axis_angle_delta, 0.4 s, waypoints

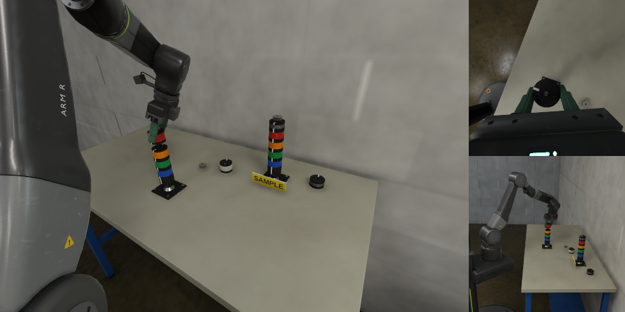R 615 -12 214, 12 40 -91, 96 -28 0, 49. Camera -37 -194 481, 87 -8 -49, -11 -99 -4

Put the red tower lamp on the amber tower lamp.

position: 0.0 0.0 -2.3; rotation: -0.37 -0.48 -0.80 0.1; gripper: 3.9
